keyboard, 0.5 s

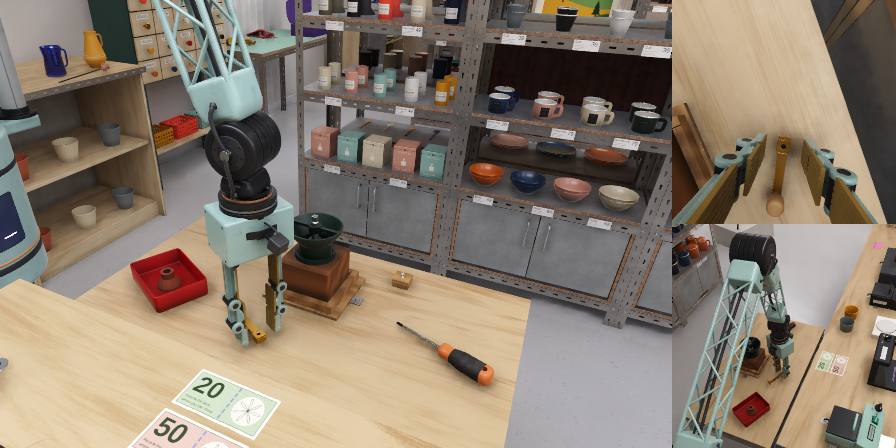R -130 578 661, 0 100 0, -81 0 -59, 50. Base. Camera 1417, 1 49 87, 100 -2 0

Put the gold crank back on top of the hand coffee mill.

> f11
